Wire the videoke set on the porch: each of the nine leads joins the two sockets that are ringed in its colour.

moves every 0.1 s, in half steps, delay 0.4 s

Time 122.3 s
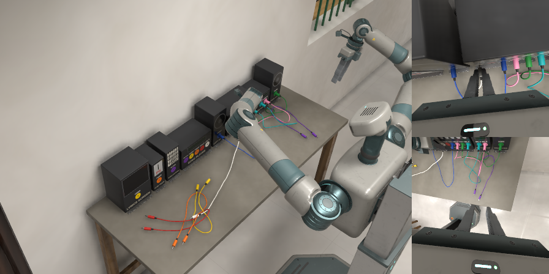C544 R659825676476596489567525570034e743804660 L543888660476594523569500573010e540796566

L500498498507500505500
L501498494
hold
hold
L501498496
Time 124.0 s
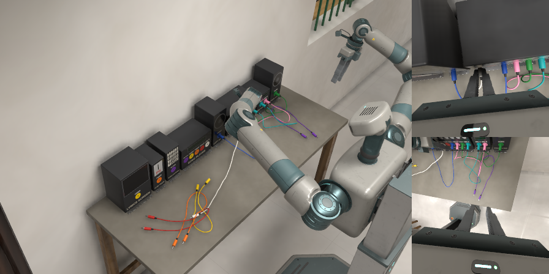C544 R658825676476596489567525570034e743804660 L541888661475594524568500573010e540796566

L501486492500498500500
L507466485500494500500
L506446465498482498500
L500436433497468495500
L487444402495454493503e479436460
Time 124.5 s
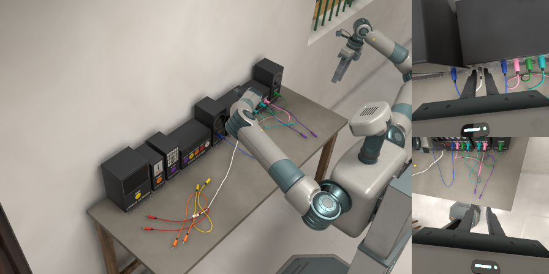C544 R659825676476596489567525570034e743804660 L542888661474594524568500573021e540796566

L473464379496446491500
L463484367494440489500
L458496362494438489500
L456500360494436487503
L458500360496436487500e449472424
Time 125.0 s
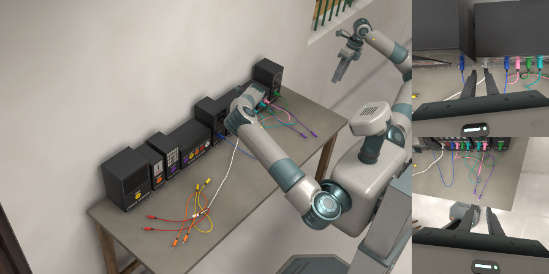C544 R659825676476596489567525570034e743804660 L542879653473594519557500582024e538787562

L459500358496436487500e448474417
L461500359498438487500e447476411
L460500361498438487503e446480405
L460500361501438486500e447484399
L462500363501438486500e445492390
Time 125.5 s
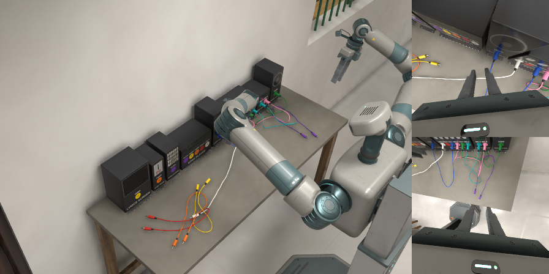C544 R658825676476596489567525570034e743804660 L534877626475597505518499598027e528779547

L462500363503438486500e437514379
L464500363504438489503e438520371
L464504363504436489500e443524364
L468516372504430491500e450534373
L474534387506420491500e452560386
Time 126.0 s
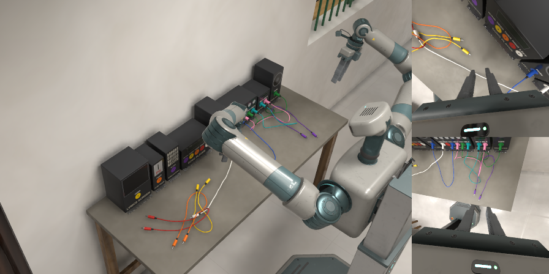C544 R658825676476596489567525570034e743804660 L526878599484599497475499597030e517774526

L483550416503420492500e462562418
L491554448503432496500e475550457
L497542473500452498500
L500524488500472500500
L501510494
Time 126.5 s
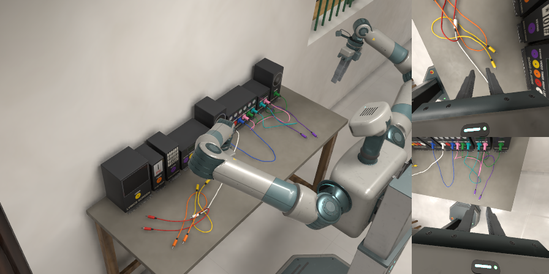C544 R658825676476596489567525570034e743804660 L520880573494600495433499575033e506779500

hold
hold
hold
hold
hold
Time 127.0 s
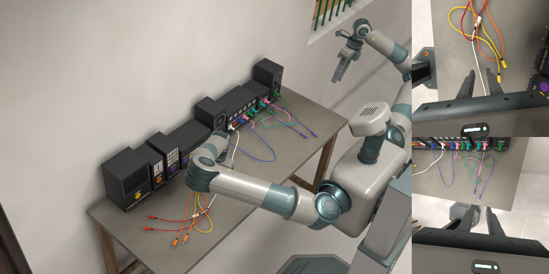C544 R658825676476596489567525570034e743804660 L518888566497600495413500549033e503786494

L500498500
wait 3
L500516490500496500497
L499532484500490500496e489530492
L498548477500486500500
L498552477500486500500
L499550484500490500500
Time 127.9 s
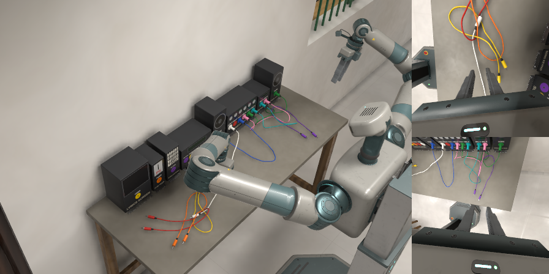C544 R658825676476596489567525570034e743804660 L518888567497600495413500548033e503786494

L500542490e490540500
L501528494502498500497
hold
L500504498502500500497
hold
